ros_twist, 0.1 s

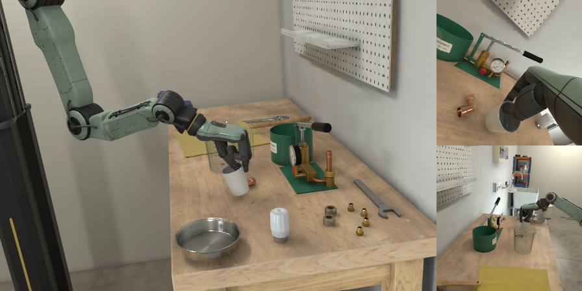R 591 -297 93, 27 -8 -96, 94 -21 28, 0, tips 19 46 148, 22 61 150, 8 53 77, -13 50 69. Camera 439 -1444 564, 7 94 -33, 99 -11 -9

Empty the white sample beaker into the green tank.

twist: {linear: {x: 0.093, y: 0.164, z: 0.139}, angular: {x: -0.11, y: -0.01, z: 0.29}}
gripper: {position: 0.000}
thumb: {thumb_x: 0.000, thumb_y: 0.000, thumb_z: 0.000}
index: {index_x: 0.000, index_y: 0.000, index_z: 0.000}
middle: {middle_x: 0.000, middle_y: 0.000, middle_z: 0.000}
ring: {ring_x: 0.000, ring_y: 0.000, ring_z: 0.000}
